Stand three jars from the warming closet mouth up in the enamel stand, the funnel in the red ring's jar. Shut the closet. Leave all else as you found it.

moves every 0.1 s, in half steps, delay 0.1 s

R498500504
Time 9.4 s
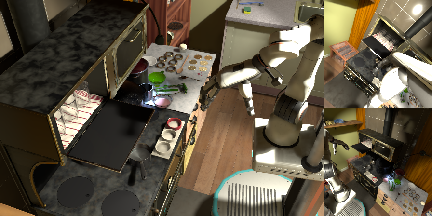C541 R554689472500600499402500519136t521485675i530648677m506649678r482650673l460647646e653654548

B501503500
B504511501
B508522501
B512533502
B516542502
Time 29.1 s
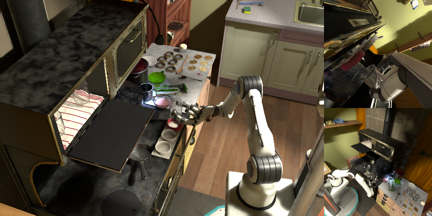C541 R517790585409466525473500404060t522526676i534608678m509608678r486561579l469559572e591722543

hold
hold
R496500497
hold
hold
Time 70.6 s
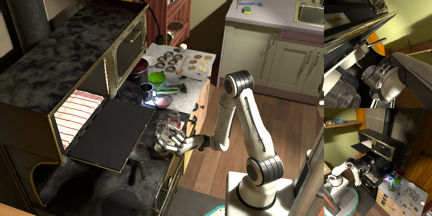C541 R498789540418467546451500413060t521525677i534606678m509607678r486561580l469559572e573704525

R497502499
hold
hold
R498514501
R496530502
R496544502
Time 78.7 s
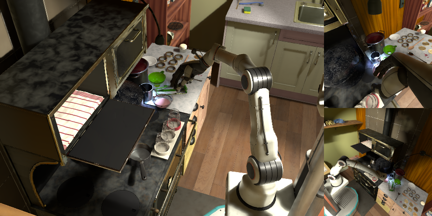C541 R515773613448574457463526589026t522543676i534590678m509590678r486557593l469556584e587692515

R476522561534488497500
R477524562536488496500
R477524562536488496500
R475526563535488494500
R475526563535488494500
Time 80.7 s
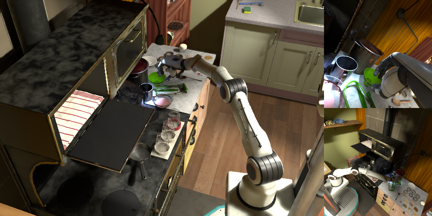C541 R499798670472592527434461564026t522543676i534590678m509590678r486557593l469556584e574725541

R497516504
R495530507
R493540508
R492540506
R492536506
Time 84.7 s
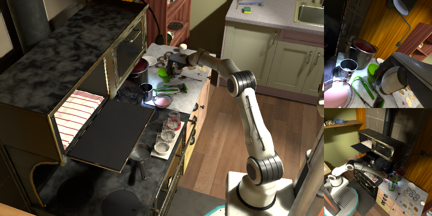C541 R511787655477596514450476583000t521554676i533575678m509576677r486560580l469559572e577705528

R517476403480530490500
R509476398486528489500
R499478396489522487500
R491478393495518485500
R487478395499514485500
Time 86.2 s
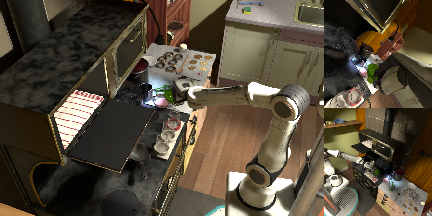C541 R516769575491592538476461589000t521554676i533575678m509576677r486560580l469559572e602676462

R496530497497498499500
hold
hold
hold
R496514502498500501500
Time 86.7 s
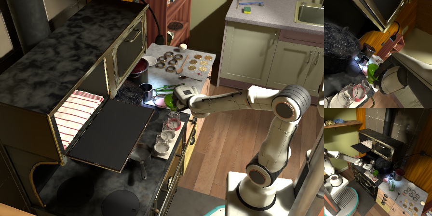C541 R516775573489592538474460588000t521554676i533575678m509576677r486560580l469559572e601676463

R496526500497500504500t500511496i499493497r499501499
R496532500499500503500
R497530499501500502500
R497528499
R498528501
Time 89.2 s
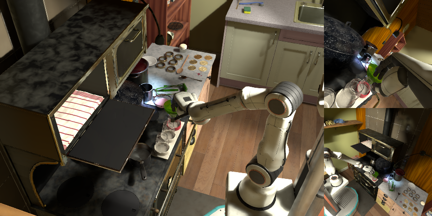C541 R516783572487592537475460588020t521546677i534587678m509587678r486558593l470556584e597676467

R496448482502500499500
R479460457506500499500
R460482431512502497500
R447498417515504499500
R442506412518506505500
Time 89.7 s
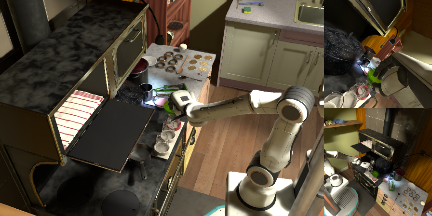C541 R510773561488589544476455586020t521546677i534587678m509587678r486557594l470556584e605676461

R443506410520508508500
R444504407519510511500
R448502405518510514500
R449502405516510515500
R451504404516510515500
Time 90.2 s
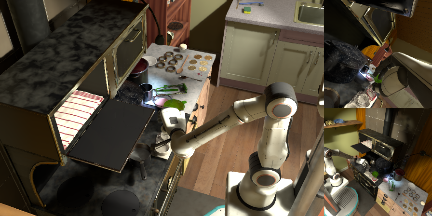C541 R496772535484578561490437577020t521546677i534587678m509587678r486557594l470556584e593676466

R453506403516508515500
R454506405518502514500
R452506405518498514500
R448508407518494514500
R445506409520490513500
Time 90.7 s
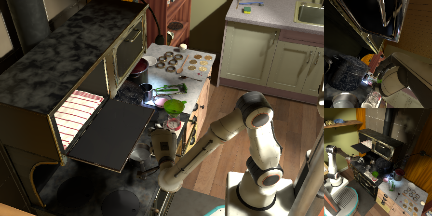C541 R484771509477564574502425566020t521546677i534587678m509587678r486557594l470556584e571680459

R443504410520484513500
R444504412518480514500
R443502414518476514500
R441500415517474512500
R443496414517470512500
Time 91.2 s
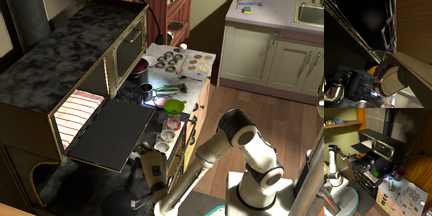C541 R469770485458546578503414552020t521546677i534587678m509587678r486557594l470556584e556688447

R445494413515468513500
R449494413515466513500
R452492414515466513500
R456488413512464512500
R458482414511464510500
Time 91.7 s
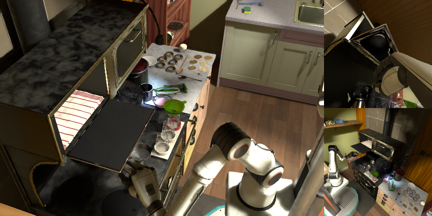C541 R454766460433529568500408539020t521546677i534587678m509587678r486557594l470556584e551695438

R463468433509472509500
R467456456505478506500
R475458481
R484468499501494502500
R490484503
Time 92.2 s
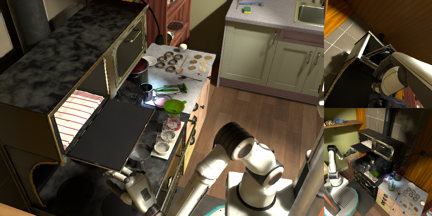C541 R446755446420522556498406533020t521546677i534587678m509587678r486557594l470556584e553693437

hold
hold
hold
hold
R497502504
R498504505
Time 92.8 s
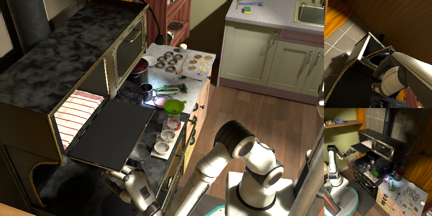C541 R445754446419521555498406533020t521546677i534587678m509587678r486557594l470556584e554693438

hold
hold
hold
R496488502500502500500
R496472502
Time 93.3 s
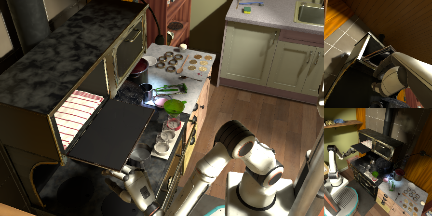C541 R445754447420521555498406533020t521546677i534587678m509587678r486557594l470556584e554693438

R499460503
R499452503
R499442503
R499430503
R497420504499500498500
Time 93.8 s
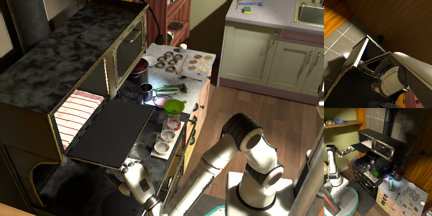C541 R445741447420521556499405533017t521546677i534587678m508582677r486557594l470556584e560688442

R498422505498500496500m501507502
R496422506m501508502
R495422507m501509502
R491426509498500496500m501510502
R490424511m501510502
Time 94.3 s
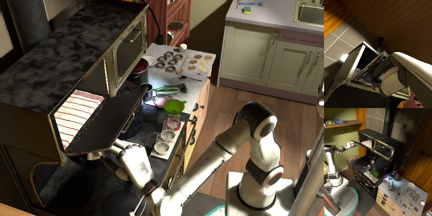C541 R445719448420522556498406534018t521546677i534587678m509584677r486557594l470556584e571682449

R486428513
R483430515
R475432517
R466434521498498496500i501504502
R454444524i501506502
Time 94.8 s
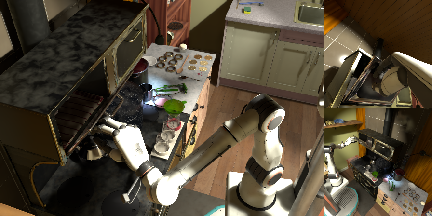C541 R440700451421524556496406534018t521546677i533583677m509589678r486557594l470556584e578679454

R448452525i501508502
R449466523i501510503m500499500
R458478518500500500500i502512503m499495499
R463488516i502511503
R469492513
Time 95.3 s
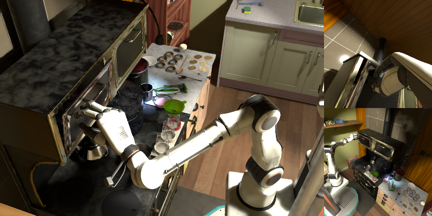C541 R429689457421525556495407535021t521546677i533587678m509590678r486557594l470556584e575679454

R470496512m500498500
R474498510i500499500m500499500
R485498505i499495499
R490504503499498498500i500497499
hold
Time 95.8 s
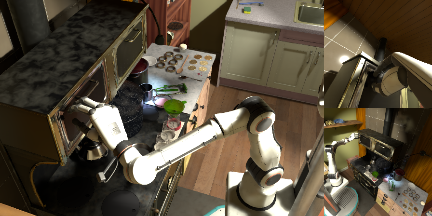C541 R424686459421525556495406535020t521546677i533588678m509587678r486557594l470556584e571681454

hold
R507510501t500498500i501503500m500502500
R522512500t500492500i501510501m500508500
R545512496t500488500i500513500m500512500
R561514493
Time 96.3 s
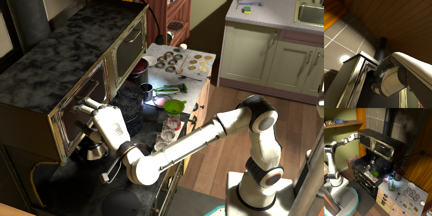C541 R427688458421525555495407535030t521541677i534593678m509593678r486557594l470556584e573680455

R573520491i500504500
R580522490
R575520490
R562516495499502498500
R544514499
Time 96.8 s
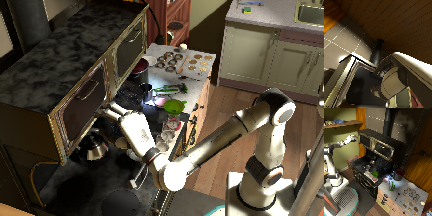C541 R448692455420525555495406535044t521534677i534600678m509600678r486557594l470556584e587676459

R526510499
R513508500
hold
hold
hold
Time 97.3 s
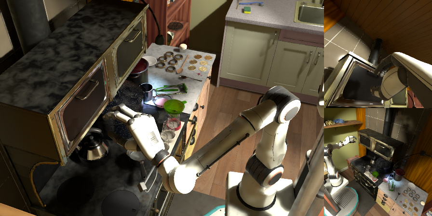C541 R454693455421526555495407535044t521534677i534600678m509600678r486557594l470556584e592676461

R496502502
hold
hold
hold
hold
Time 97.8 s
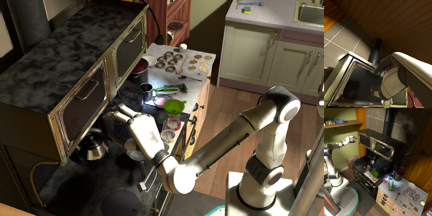C541 R454693455421526555494407535044t521534677i534600678m509600678r486557594l470556584e592676461

hold
hold
hold
hold
hold
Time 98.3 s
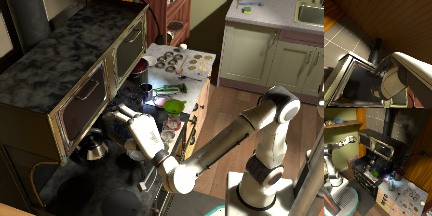C541 R454693455421526555494407535044t521534677i534600678m509600678r486557594l470556584e592676461

done
